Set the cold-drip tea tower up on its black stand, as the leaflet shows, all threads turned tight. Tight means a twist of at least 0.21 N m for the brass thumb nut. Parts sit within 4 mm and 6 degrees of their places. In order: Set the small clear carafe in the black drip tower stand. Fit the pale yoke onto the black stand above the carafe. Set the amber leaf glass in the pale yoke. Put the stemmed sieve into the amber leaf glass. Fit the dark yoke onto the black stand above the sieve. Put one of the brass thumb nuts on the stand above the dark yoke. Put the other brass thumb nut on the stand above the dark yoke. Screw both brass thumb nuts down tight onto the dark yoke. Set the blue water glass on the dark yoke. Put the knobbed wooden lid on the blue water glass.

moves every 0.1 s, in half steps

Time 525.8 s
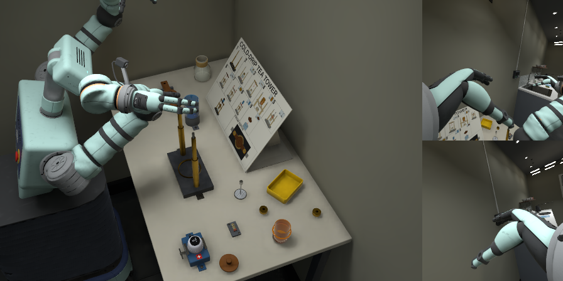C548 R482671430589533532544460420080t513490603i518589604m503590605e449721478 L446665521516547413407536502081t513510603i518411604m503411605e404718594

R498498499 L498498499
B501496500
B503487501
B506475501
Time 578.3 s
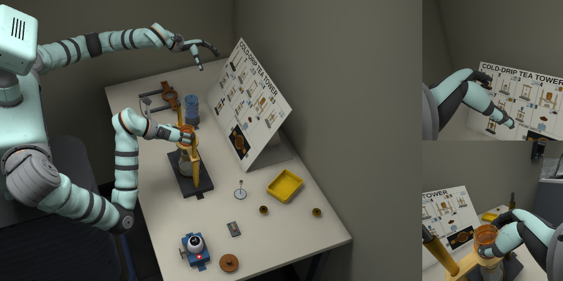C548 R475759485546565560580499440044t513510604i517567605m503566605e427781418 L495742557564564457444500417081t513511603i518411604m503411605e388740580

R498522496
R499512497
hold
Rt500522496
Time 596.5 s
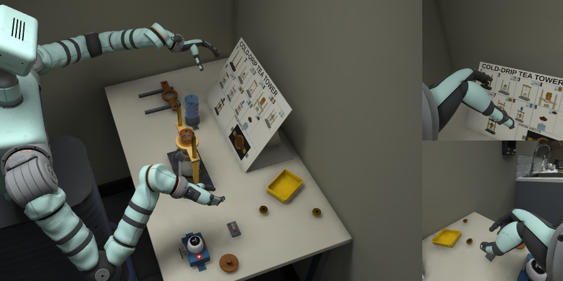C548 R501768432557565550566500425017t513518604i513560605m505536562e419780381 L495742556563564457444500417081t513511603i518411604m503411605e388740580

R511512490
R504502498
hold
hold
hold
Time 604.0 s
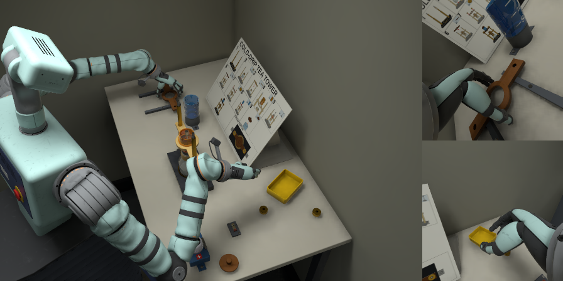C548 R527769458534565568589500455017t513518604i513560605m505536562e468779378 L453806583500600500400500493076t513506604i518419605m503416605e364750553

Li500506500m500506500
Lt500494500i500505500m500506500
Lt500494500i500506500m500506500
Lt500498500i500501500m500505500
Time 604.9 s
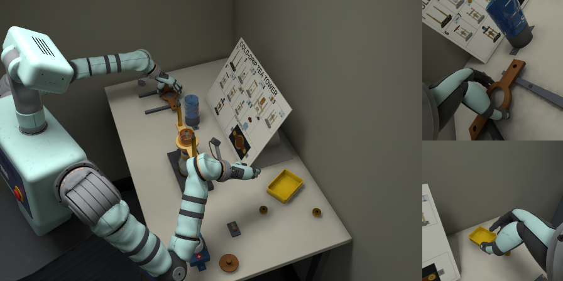C548 R527769458534565568589500455017t513518604i513560605m505536562e468779378 L453806583500600500400500493060t513498604i518426605m503425605e364750553

Li499521498m501511499
hold
Lt502470496
Lt502469496i499520498
L498490499
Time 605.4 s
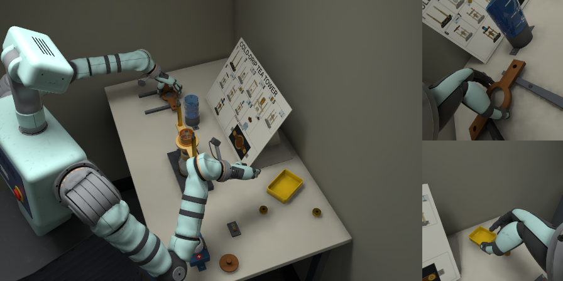C548 R527769458534565568589500455017t513518604i513560605m505536562e468779378 L453806583500600500400500493059t513498604i518426605m503425605e364750553

L498474499
L499448497
L499420497
L499404490
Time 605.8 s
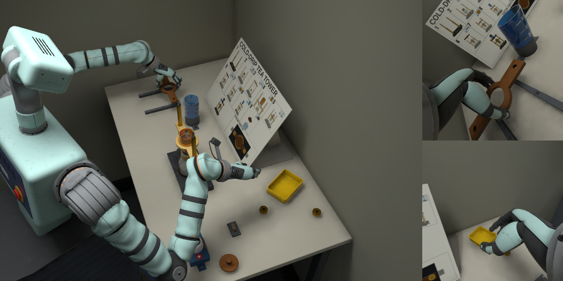C548 R527769458534565568589500455017t513518604i513560605m505536562e468779378 L453796583500600500400500493059t513498605i518426605m503425605e362746555

L503398476
L508404458
L515416436
L520430420
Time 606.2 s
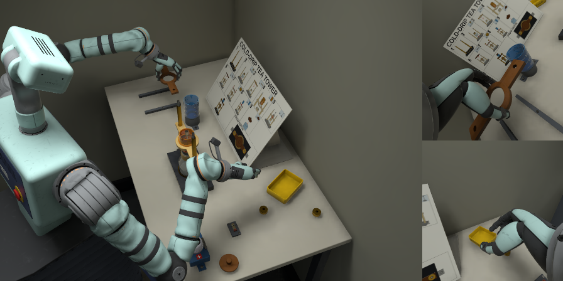C548 R527769458534565568589500455017t513518604i513560605m505536562e468779378 L456774572500600501400500493059t513498605i518426605m503425605e360737559

L523440412
L525444409497498501500
L528442411
L528438416
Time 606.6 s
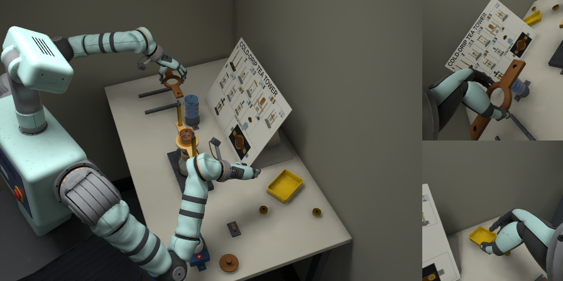C548 R527769458534565568589500455017t513518604i513560605m505536562e468779378 L462762553500600500400500491059t513498605i518426605m503425605e365731559

L528434418
L530432419500502500500
L532430421
L532430421
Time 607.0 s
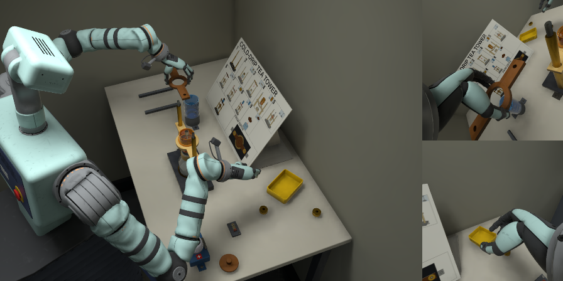C548 R527769458534565568589500455017t513518604i513560605m505536562e468779378 L468749538500600500400500492059t513498605i518426605m503425605e376723558

L531430422
L527436420
L526440415
L520448409
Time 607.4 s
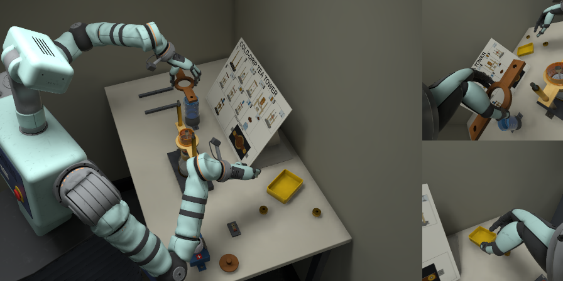C548 R527769458534565568589500455017t513518604i513560605m505536562e468779378 L475736520499600500400499492059t513498605i518426605m503425605e389712552

L515460403
L507476400
L497494396
L490506404498502499500
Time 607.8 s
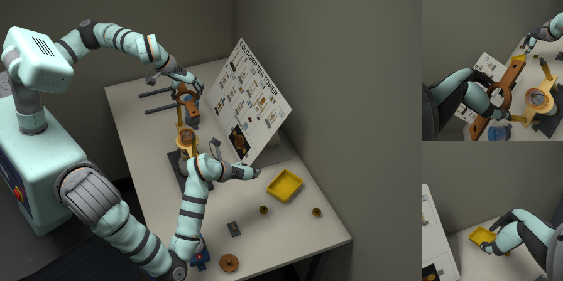C548 R527769457534565568589500455017t513518604i513560605m505536562e468779378 L477731495499600500400499492059t513498605i518426605m503425605e400705544

L489512420
L492514442
L495516471
L495512492
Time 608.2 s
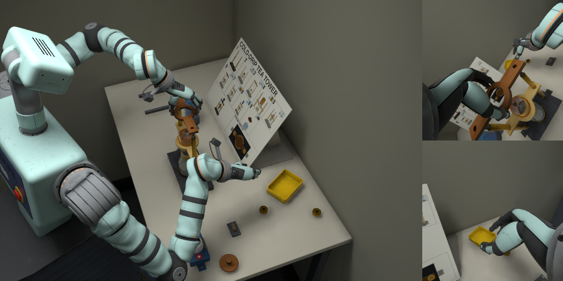C548 R527769457534565568589500455017t513518604i513560605m505536562e468779378 L477735485500600500400500493059t513498605i518426605m503425605e405704540

L496504500t503469496
hold
hold
hold
hold
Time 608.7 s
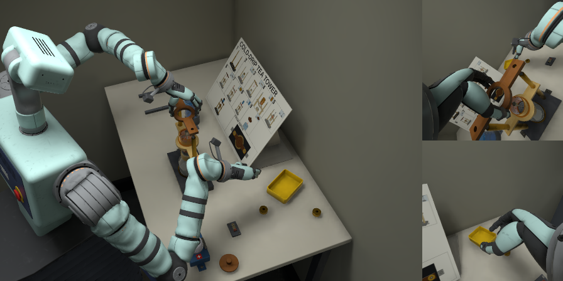C548 R527769457534565568589500455017t513518604i513560605m505536562e468779378 L477736485500600500400500493059t514498605i518426605m503426605e405705540

L497498501
L496498502
L495498504
hold
hold
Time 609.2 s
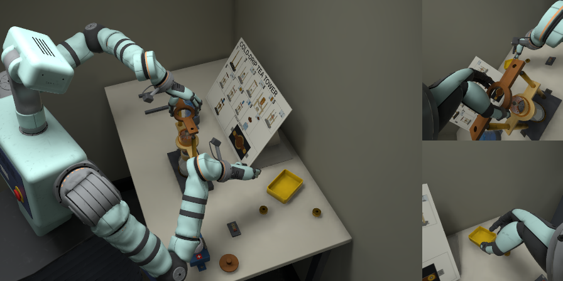C548 R527769457534565568589500455017t513518604i513560605m505536562e468779378 L476736485500600500400500493059t514498605i518426605m503426605e405705540

hold
L498498499503500499500
L501500498503502499500
L501504498
L498506499
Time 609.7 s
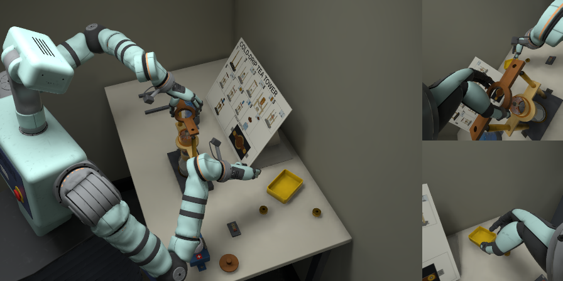C548 R527769457534565568589500455017t513518604i513560605m505536562e468779378 L477737485500600501400500494059t514498605i518426605m503426605e406705539

L497508501
L497508501
L497508501
L497508501
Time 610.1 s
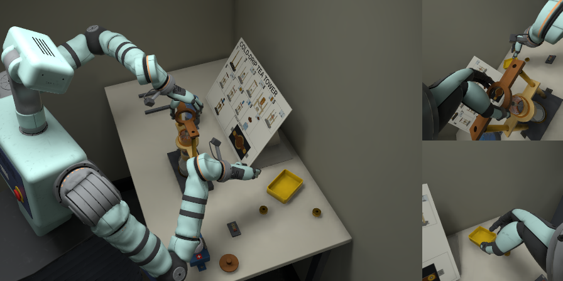C548 R527769457534565568589500455017t513518604i513560605m505536562e468779378 L477739485500600501400500494059t514498605i518426605m503426605e406707540

L496508500
L496508500t501469496
L497508501
L497510501
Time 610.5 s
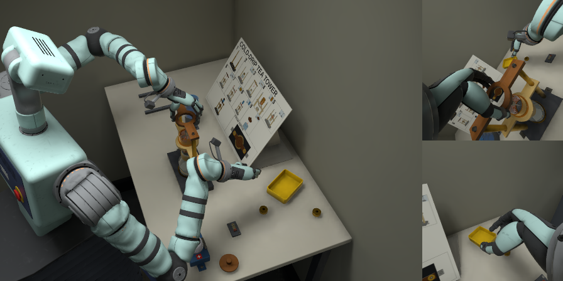C548 R527769457534565568589500455017t513518604i513560605m505536562e468779378 L477742485500600501400500494059t514498605i518426605m503426605e406709540

L497510501
L496506500
hold
L497496501
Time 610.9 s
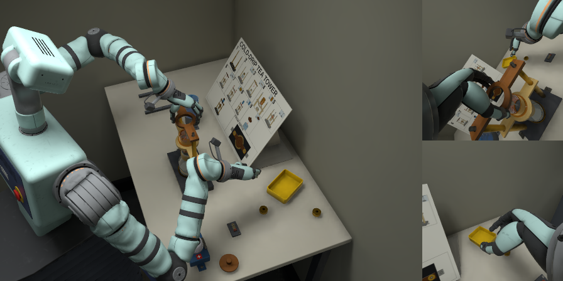C548 R527769457534565568589500455017t513518604i513560605m505536562e468779378 L477743485500600501400500494059t514498605i518426605m503426605e406710540

hold
hold
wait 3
Ri500501500 L497498501
Rt500496501i500505501m500500503
